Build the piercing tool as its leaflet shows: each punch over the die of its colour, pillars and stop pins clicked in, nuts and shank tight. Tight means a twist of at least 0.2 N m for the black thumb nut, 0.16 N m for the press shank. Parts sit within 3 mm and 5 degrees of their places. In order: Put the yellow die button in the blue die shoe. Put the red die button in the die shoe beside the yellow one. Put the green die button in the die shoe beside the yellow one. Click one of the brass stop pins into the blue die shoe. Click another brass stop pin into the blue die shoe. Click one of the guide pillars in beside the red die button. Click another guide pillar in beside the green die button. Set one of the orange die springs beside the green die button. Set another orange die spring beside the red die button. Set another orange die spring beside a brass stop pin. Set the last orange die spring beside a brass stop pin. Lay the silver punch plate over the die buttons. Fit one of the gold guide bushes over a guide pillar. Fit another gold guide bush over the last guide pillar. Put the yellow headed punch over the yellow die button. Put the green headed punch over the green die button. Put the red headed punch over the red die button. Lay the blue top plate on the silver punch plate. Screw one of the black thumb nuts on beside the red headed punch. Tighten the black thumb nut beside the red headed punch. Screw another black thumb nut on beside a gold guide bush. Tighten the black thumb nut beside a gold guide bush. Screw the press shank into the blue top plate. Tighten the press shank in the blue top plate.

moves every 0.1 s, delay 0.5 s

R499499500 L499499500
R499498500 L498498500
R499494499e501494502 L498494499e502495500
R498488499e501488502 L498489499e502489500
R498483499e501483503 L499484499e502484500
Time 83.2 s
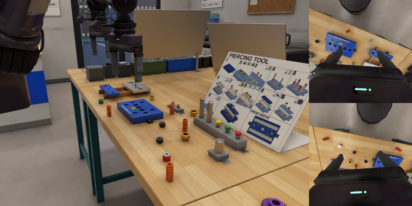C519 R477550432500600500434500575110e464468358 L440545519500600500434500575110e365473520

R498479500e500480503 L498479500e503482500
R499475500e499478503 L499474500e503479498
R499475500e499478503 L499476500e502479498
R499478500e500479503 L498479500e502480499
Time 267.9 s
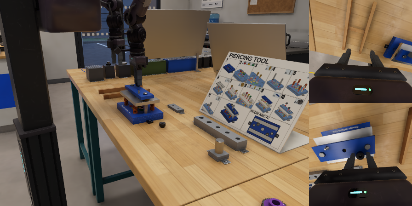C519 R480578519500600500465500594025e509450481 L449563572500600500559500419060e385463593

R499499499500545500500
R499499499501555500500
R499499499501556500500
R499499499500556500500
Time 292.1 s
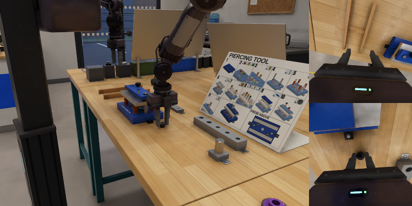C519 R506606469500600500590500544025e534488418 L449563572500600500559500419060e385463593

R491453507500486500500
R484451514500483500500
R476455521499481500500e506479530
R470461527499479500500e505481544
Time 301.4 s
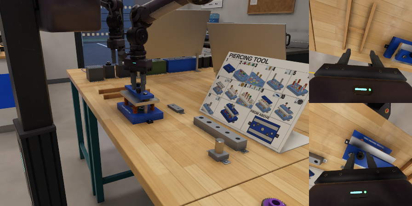C519 R482577492500600500406500535035e533482447 L449564572500600500559500419060e385463593

R500500499500446500500
R500500498500446500500e498486506
R500499498500445500500
R500499499500445500500
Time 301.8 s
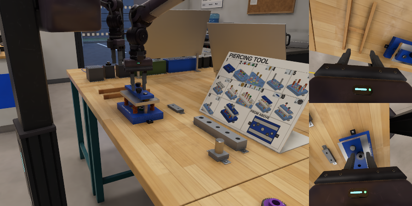C519 R482577492501600500411501454035e533476450 L449564572500600500559500419060e385463593

R499500499500445500500e497487508
R499500499500445500500
R500500499500445500500
R500500498500445500500e496485507
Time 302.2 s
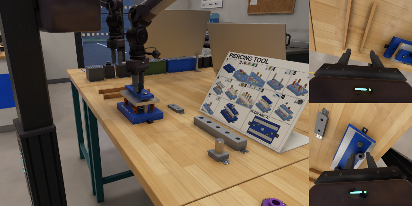C519 R482577492500600500475500403035e532471452 L449564572500600500559500419060e385463593

R500499498501446500500
R500499499501446500500
R499499498500445500500e498495503
R499499498500445500500e499499501
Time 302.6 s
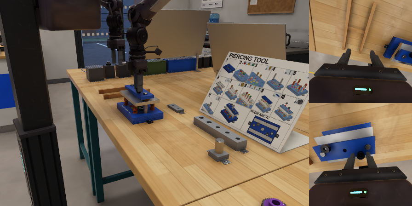C519 R482577493500600500555500417035e531465456 L449564572500600500559500419060e386462593

R500500498500446500500e501503498
R500500499500445500500
R500499499500445500500e500500500
R500499499500445500500
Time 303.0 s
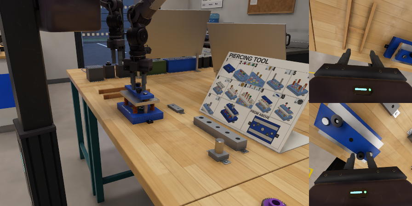C519 R482577493500600500599500485035e529460459 L449563572500600500559500419060e385463593

R500500498500445500500e502503497
R499500498500445500500
R499500498500446500500e501500499
R500499499501445500500e500501499
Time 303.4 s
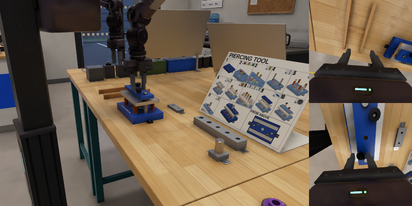C519 R482577493500600500578500563035e529460459 L449563572500600500559500419060e385463593

R500499499500449500475
R500499498500468500500
hold
hold
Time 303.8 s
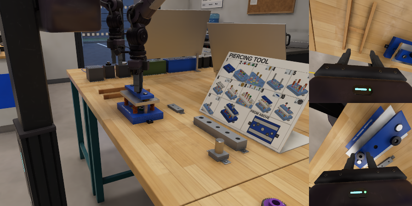C519 R482577492500600500505500600035e528460459 L449563572500600500559500419060e385463593

R500500499
hold
R500500499500504500500
R500500499500524500500
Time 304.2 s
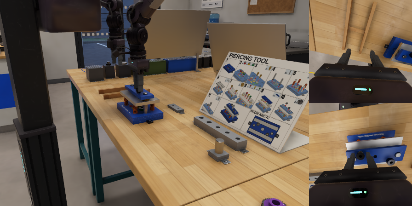C519 R482577492500600500458500591027e528458460 L449564572500600500559500419060e385463593

R500500499500545500500
R500500499500555500500
R500500499500557500500
R500500499500556500500
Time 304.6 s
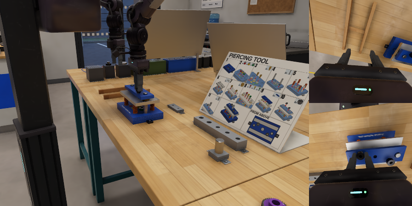C519 R482577492500600500460500592025e528458460 L449563572500600500559500419060e385463593

R500500499500556500500
R500500498500557500500e504513493
R500500498500557500500
R500500498500557500500
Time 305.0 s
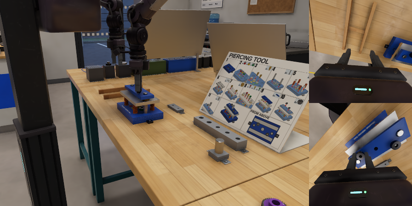C519 R482577493500600500535500594025e531465456 L449563572500600500559500419060e385463593

R499500498500557500500
R499500498500556500500e502512494
R499500498500556500500
R499500498500556500500
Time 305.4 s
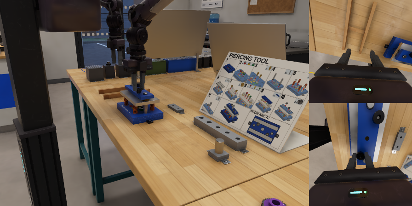C519 R482577493500600500594500535025e532471452 L449563572500600500559500419060e385463593

R499500498501557500500e500511494
R499500498501557500500
R499500499500557501500e500501499
R499500499500556501500e500497501
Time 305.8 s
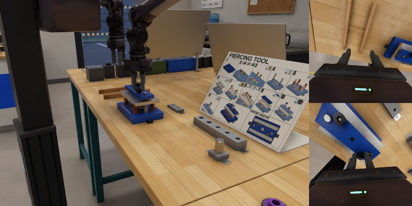C519 R482577493500600500588500452025e533477449 L449564572500600500559500419060e385463593

R499500499501556500500
R499500499501557500500e501500498
R499500499501557500500e501497500
R499500499501557500500e500499500
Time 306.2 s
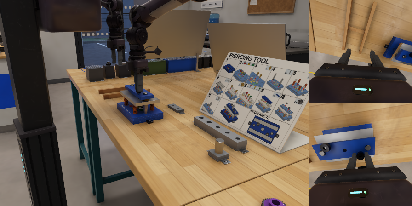C519 R483577492500600500520500402025e533480448 L449564572500600500559500419060e385463593

R499500499501557500500e500499500
R499500499501557500500
R499500499501556500500e500501499
R499500499501556500500e500497501
